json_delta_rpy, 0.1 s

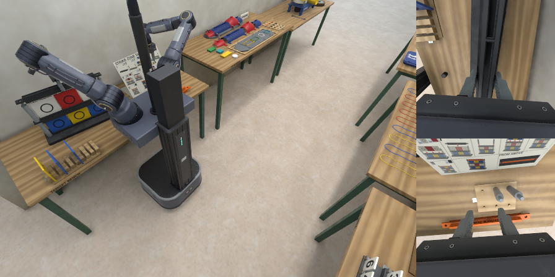R 401 -310 1009, 0 0 -100, -3 -100 0, 46. L 508 297 1043, 0 0 -100, 98 -18 0, 32. Base. Camera -869 526 1825, 41 -50 -76, -76 -65 2

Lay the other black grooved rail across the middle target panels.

{"left": {"position": {"x": 0.1, "y": 0.1, "z": -2.2}, "grip": 0.20}}
